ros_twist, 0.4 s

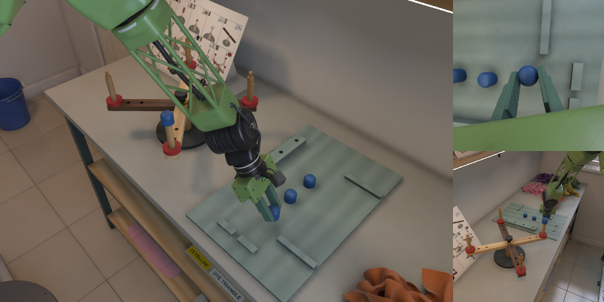R 882 -340 45, 27 -38 -88, -82 -57 0, 31. Base. Camera 562 -791 773, 30 66 -69, 90 -43 -2

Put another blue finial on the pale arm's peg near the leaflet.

twist: {linear: {x: 0.058, y: 0.203, z: 0.086}, angular: {x: 0.00, y: 0.00, z: 0.33}}
gripper: {position: 0.025}
cmd_vel: {linear: {x: 0.000, y: 0.000}, angular: {z: 0.000}}
